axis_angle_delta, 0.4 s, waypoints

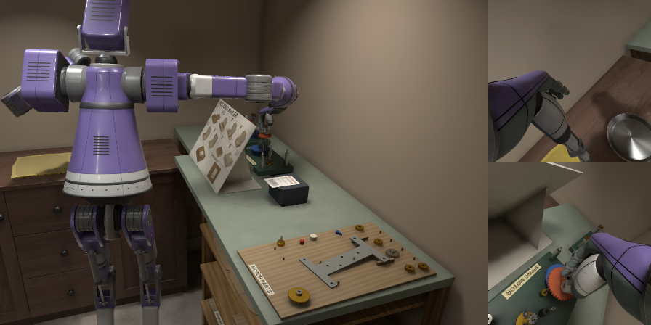R 315 -590 160, 3 2 -100, 87 50 3, 6, tips 16 35 124, 24 55 126, 7 55 125, -10 43 56. L 496 175 245, 0 0 -100, -100 0 0, 96, tips 15 12 123, 21 -106 124, 4 -106 125, -13 -107 122. Base. Camera -1345 -321 725, 91 -10 -39, -9 -99 4

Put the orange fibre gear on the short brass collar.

right position: 0.0 0.3 -1.1; rotation: 0.00 0.00 1.00 0.5; gripper: 0.0; thumb: 0.3 1.8 -0.6; index: -0.3 -1.2 -0.5; middle: -0.1 -0.7 -0.4; ring: 0.0 0.0 0.0
left position: 0.0 0.0 0.0
base: 0.0 0.0 0.0
